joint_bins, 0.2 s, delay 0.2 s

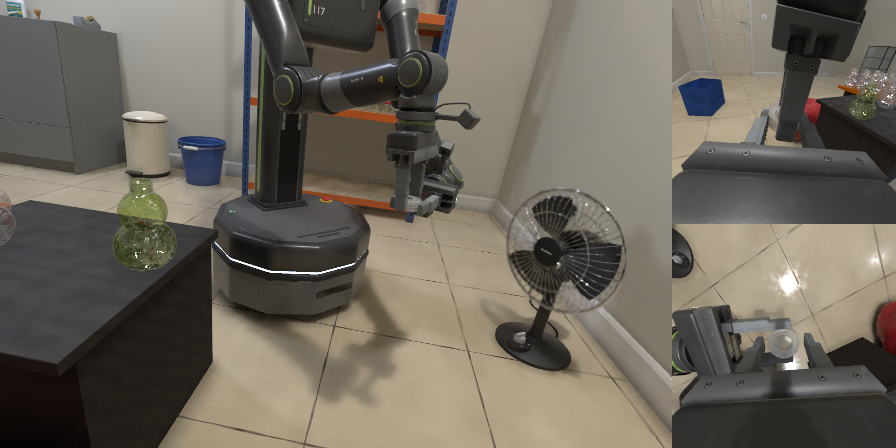R joints 31 -5 74 -1 -99 -10, 580 -136 146, 8 3 -100, 34 -94 0, 56. L joints 36 -12 21 104 -56 -130, 581 -135 137, 34 -94 -4, -94 -34 0, 41. Torso joints 452. Camera 985 -634 326, -72 60 -36, 60 79 11

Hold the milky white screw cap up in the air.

126 130 149 130 108 127 130 128 128 128 128 128 128 3 128
